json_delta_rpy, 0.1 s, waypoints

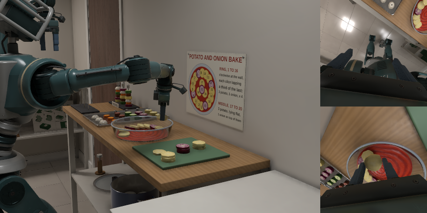R 558 -275 92, 11 21 -97, -69 -69 -23, 47. L 252 142 389, 0 0 -100, 0 -100 0, 110. Base. Camera -504 -1318 420, 70 69 -19, 70 -71 0

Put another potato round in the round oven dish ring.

{"right": {"position": {"x": 0.0, "y": 0.0, "z": -8.0}, "rotation": {"roll": -0.2, "pitch": -0.1, "yaw": 0.0}, "grip": 0.41}, "base": {"forward": 0.5, "left": 0.3, "turn_left": 0.0}}
